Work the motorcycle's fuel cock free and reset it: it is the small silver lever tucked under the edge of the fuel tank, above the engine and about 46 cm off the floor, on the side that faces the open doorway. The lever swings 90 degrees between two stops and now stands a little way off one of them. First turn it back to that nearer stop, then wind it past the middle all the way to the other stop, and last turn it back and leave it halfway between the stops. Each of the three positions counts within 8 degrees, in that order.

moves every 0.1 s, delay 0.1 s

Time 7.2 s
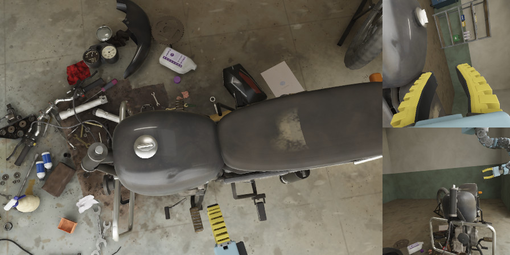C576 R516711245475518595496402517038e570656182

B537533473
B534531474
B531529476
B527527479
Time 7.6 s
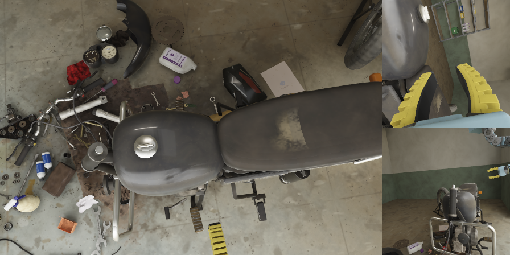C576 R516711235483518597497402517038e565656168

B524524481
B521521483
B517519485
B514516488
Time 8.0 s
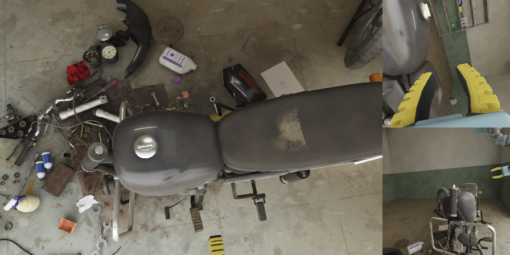C576 R518711229489518598498402518038e562656159

B511512491
B508509493
B505506495
hold
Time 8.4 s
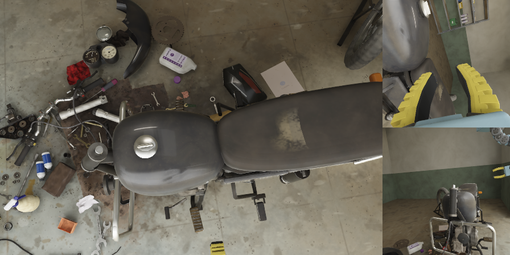C576 R518711227490518598498402518038e561656156

hold
hold
hold
hold
R500501500
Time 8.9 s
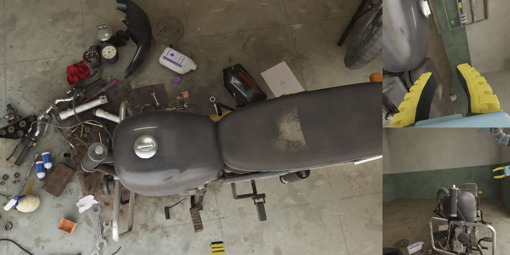C576 R518711227490518598498402518038e561656156

R500504500e500504500
R500508500e500508500
R500512500e500512500
R500516500e500516500
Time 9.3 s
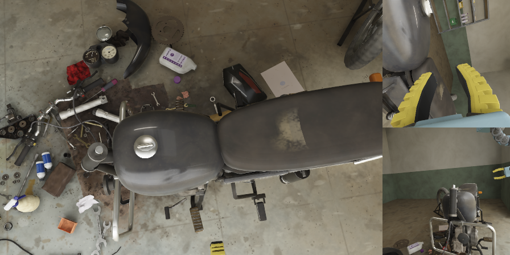C576 R518714227491518598498402518038e561660156

R500520500e500520500
R500524500e500524500
R500527500e500527500
R500525500e500525500
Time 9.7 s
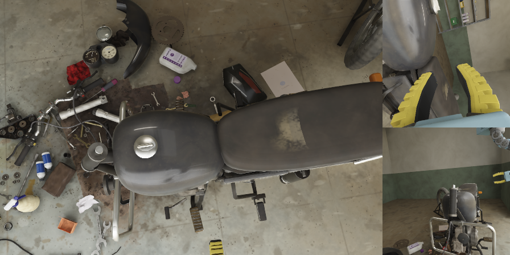C576 R518725227490518598498402518038e561670155

R500521500e500520500
R500520500e500519500
R500520501e500520500
R500522501e500522500
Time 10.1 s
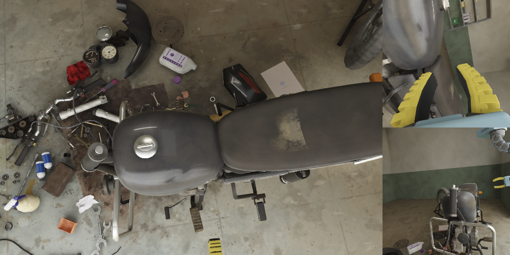C576 R518735227491518598498402518038e561680156

R500523500e500523500
R500519499e500518499
R500520500e500520500
R500521500e500521500
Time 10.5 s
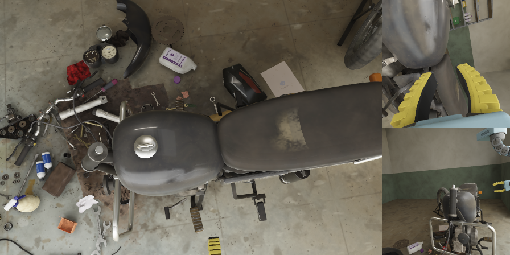C576 R518744227490518598498402518038e561689155

R500519501e500519500
R500521500e500521500
R500519499e500519499
R500520500e500520500
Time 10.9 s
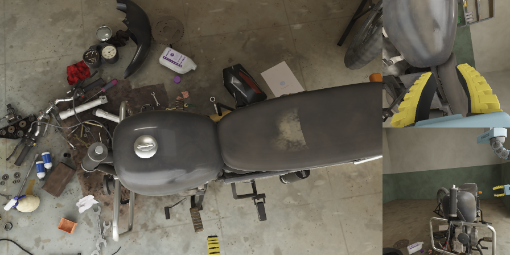C576 R518753227490518598498402518038e561698155

R500521500e500521500
R500519500e500519500
R500516500e500515500
R500518500e500518500
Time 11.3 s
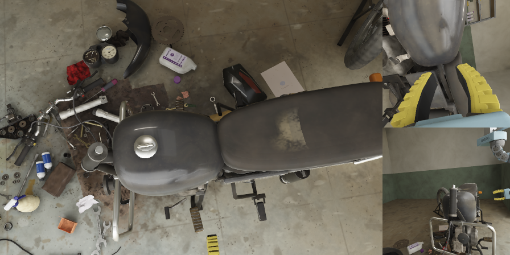C576 R518762227490518598498402518038e561707155

R500517500e500517500
R500516501e500516500
R500519500e500519500
R500517500e500518499
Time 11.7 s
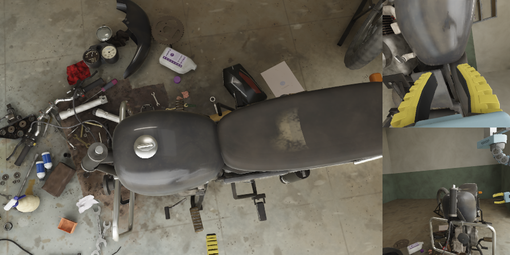C576 R518770227491518598498402518038e561715156

R500516500e500516500
R500515500e500514500
R500512500e501512499
R500508500
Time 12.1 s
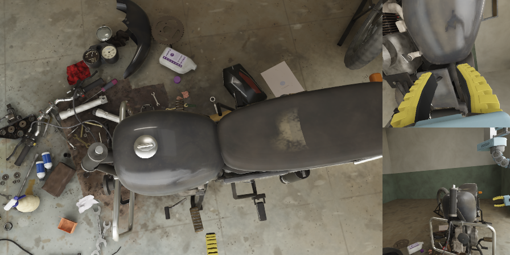C576 R518777227490518598498402518038e561721156

hold
hold
hold
hold
R501513504501497497500
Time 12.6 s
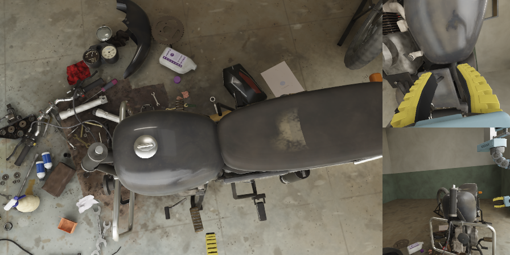C576 R518777227491518598498402518038e561722156

R502527509503494494500
R503537515503493493500
R502542516503491492500
R502542517503490491500
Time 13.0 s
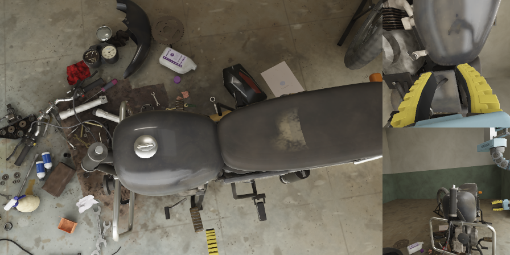C576 R519790231484514598488401512038e564738159

R502542518503491491500
R500541520503491491500
R497539523503490490500
R496536527503489490500
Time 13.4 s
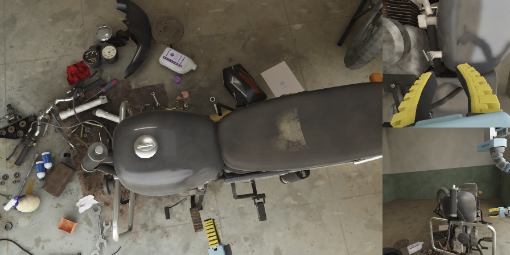C576 R519808240472511595473404503038e570757168

R493531530503490491500e508530530
R491520528502492493500
R490509521501495495500
R494503509500497497500
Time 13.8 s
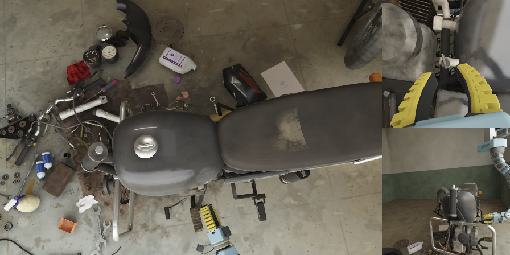C576 R516820252461510592462408494038e572767180

hold
R500500499
hold
hold
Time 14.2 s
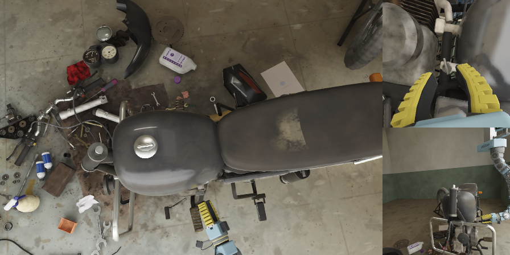C576 R515820253460511591460408494038e572767181

hold
R500500501
hold
hold
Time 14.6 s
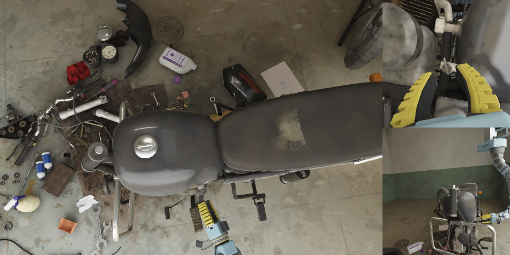C576 R515820254460511591460408494038e572767181

hold
hold
R497501508500500501483
R494502516
R492502519500500501500
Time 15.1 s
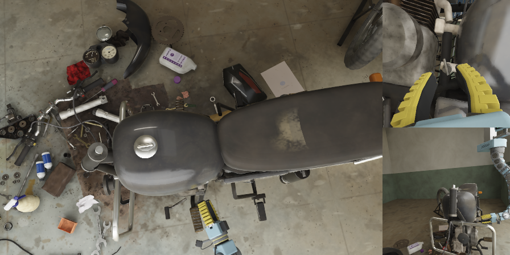C576 R514821257460511591461408494022e572769184

R492502515499500502500
R494502510
R496501509
hold
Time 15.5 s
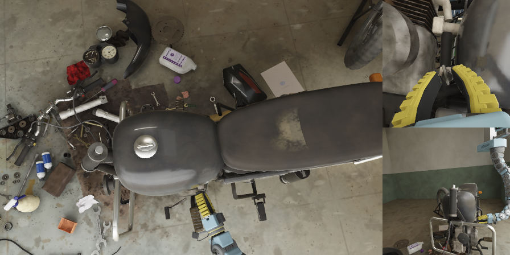C576 R511821263460511591463407495022e571771190

R499500501
R500500498500499500478
R500500499
hold
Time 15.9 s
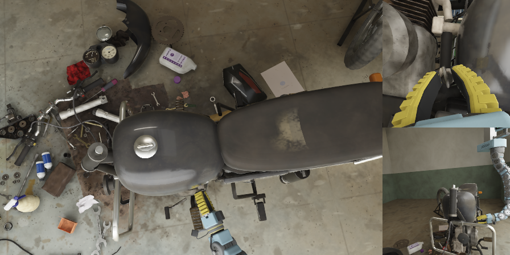C576 R511821263460510591463407494009e571771190

hold
hold
R499500502
hold
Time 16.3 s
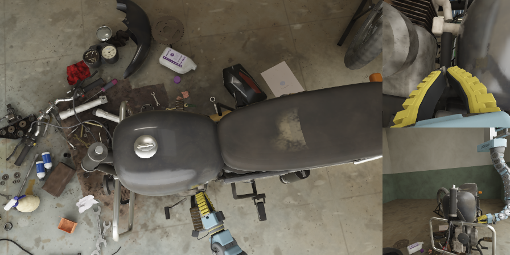C576 R511821263459511591463407494003e571771190

hold
R499500502499500505500
R499500502498500510500
R499499502498500513500
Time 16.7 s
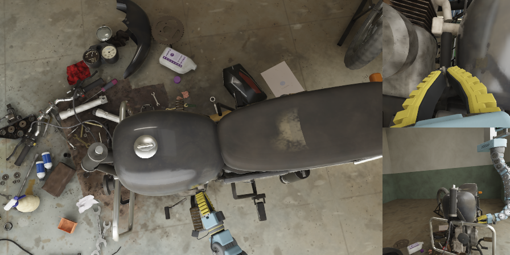C576 R511821263459509591469405495003e573772192

R498499502498500515500
R498499502498500516500
R498499502497500515500e510514519
R498499502497499513500
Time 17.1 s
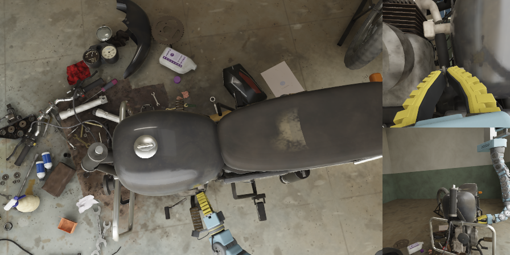C576 R511821263458502591492400499003e577778198

R498499502498500511500
R498500502499500507500
hold
hold
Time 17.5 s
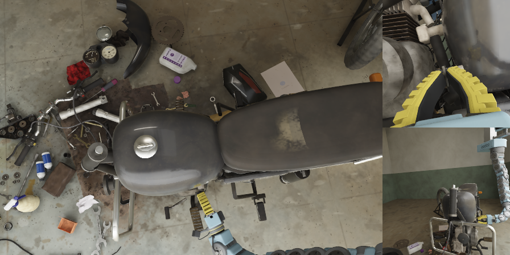C576 R511821263458499591502400500003e578781201

hold
R498500502500500495500e508503514
R499500502501500488500
R499501502503499484500
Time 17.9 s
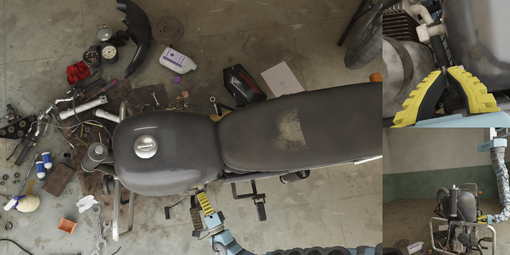C576 R511821263458502591496400500003e581782206

R499501502503499483500
R499501502503499482500
R499501502503500482500
R499501502503500482500
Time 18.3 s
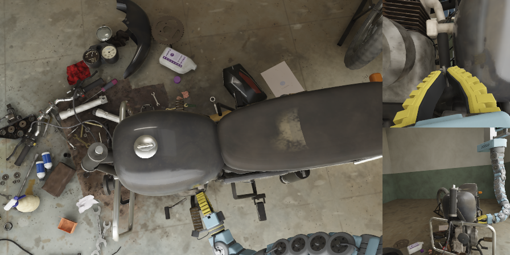C576 R511821263459509591470405496003e583782212

R499501502503500481500
R499501502503500481500
R499501502503499482500
R499501502504499482500
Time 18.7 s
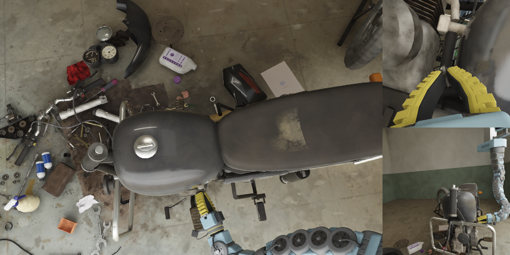C576 R511822263463516591445417492003e582780215

R499501502504500481500
R499501502503500481500
R499501502503500482500
R500501502503500482500
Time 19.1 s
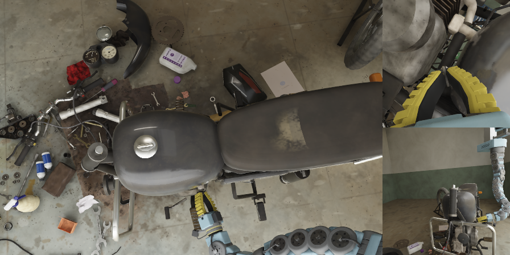C576 R512822263468522592422438488003e580778214

R500501502503500482500
R500501502503500481500
R500501502503500481500
R500501502503499481500
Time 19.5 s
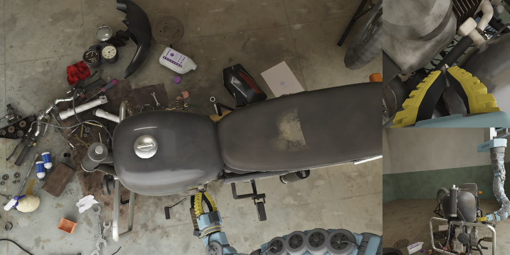C576 R512822263474525593410459486003e576776212

R500501502503499482500
R500501502503500482500
R500501502503500482500
R500501502502500484500
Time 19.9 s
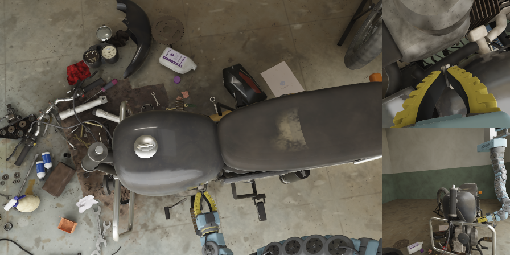C576 R512823263482527595402489485003e571773207

R500501502501500487500
R500501502501500492500
Re499501500
hold
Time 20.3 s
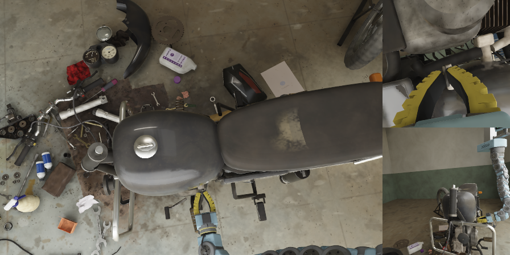C576 R513823263486527595401501485003e569772203

hold
R499501501499500505500
R499501502498500510500
R498501502498500514500
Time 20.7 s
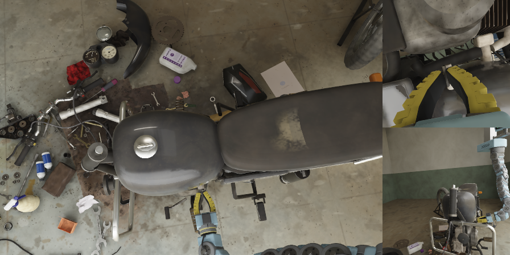C576 R513823263483528595401494485003e571773206

R498501502497500516500
R498501502497500517500
R498501502497500517500
R498501502497500516500
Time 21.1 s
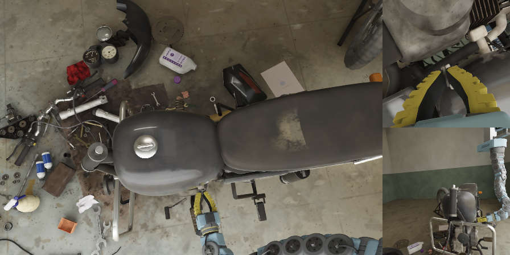C576 R512822263478527594405472485003e576776211

R498501502498500516500
R498500502498500517500
R498500502497500517500
R498500502497500517500
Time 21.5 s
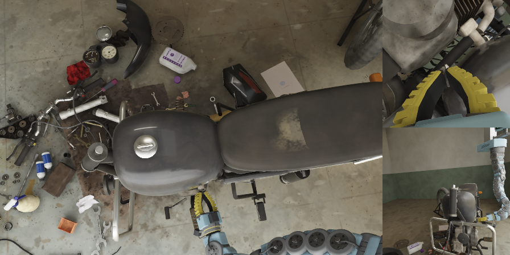C576 R512822263471523593415449486003e579778213

R498500502497500516500
R498500502497500514500
R498500502498500511500
R498501502499500507500
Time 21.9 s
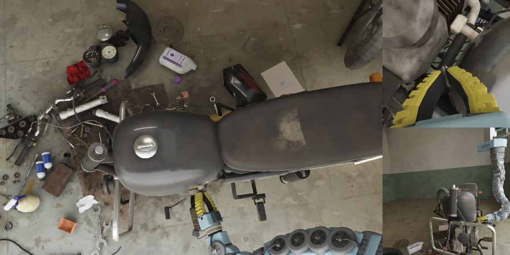C576 R512822263466520592429430489003e581779214

hold
hold
R499501502500500500517
hold
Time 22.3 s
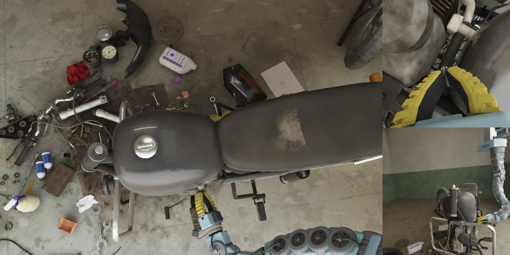C576 R511822263466519592431429489003e581780214

hold
hold
R501500497499500500522
R504498490
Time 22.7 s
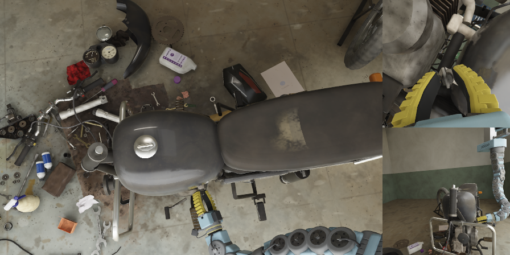C576 R511822263466519592431429489029e581780214

R508496480500500500540
R512494467500500500540
R515492459501500500533
R514491459
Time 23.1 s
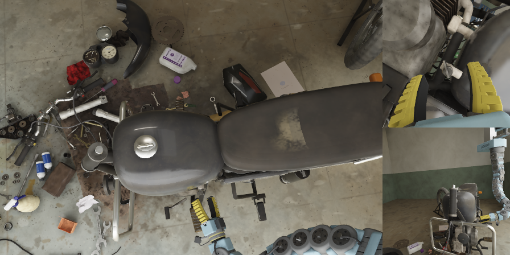C576 R516820250465520592431429489092e586780210

R512492466
R507496481
hold
R498499499
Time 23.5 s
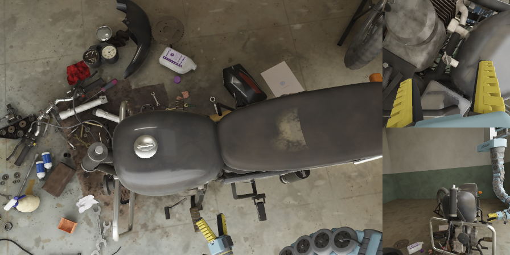C576 R520818240465520592431429489092e588781205

hold
hold
hold
hold
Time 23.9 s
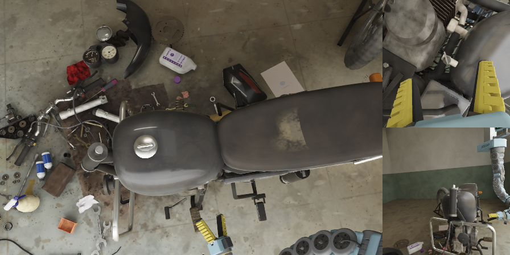C576 R520817240465519592431429489092e588780204

R500500499
hold
hold
hold
hold
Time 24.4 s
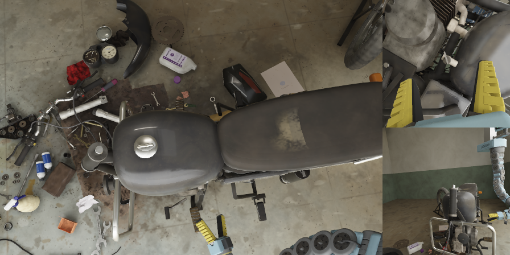C576 R520817240465519592431429489092e588780204

hold
hold
hold
hold
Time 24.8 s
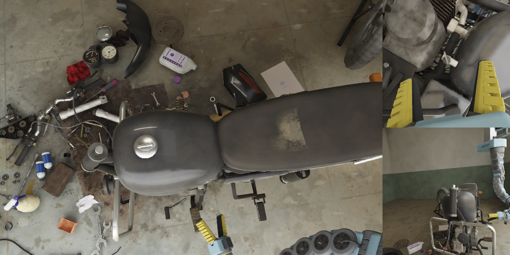C576 R520817240465519592431429489092e588780204

hold
hold
hold
hold
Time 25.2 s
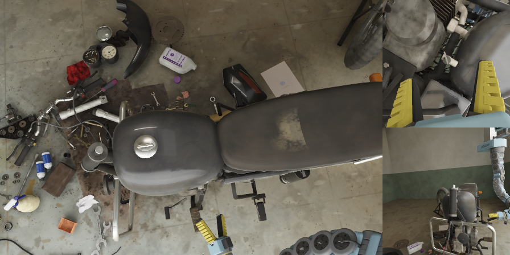C576 R520817240465519592431429489092e588780204

done
